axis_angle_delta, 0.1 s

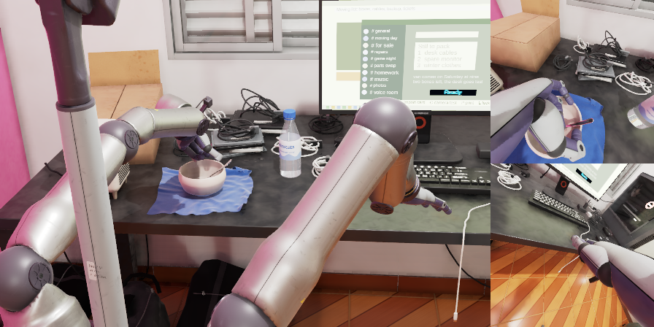R 593 -366 838, -3 0 -100, 94 -34 -3, 33, tips 61 114 82, 33 159 106, 6 170 111, -22 160 106. L 821 199 844, 29 -53 -79, -63 -73 26, 26, tips 17 -19 121, 26 -87 124, 6 -36 98, -11 -31 88. Camera -775 -554 1675, 83 35 -43, 36 -93 -5

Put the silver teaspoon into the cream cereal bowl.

right position: 0.0 0.0 0.0; gripper: 3.3; thumb: 0.0 0.0 0.0; index: 0.0 0.0 0.0; middle: 0.0 0.0 0.0; ring: 0.0 0.0 0.0
left position: -1.2 -0.3 2.7; rotation: 0.48 0.47 -0.74 2.1; gripper: 4.9; thumb: -0.4 1.9 1.6; index: 0.1 -1.5 1.4; middle: 0.0 0.0 0.0; ring: 0.0 0.0 -0.1
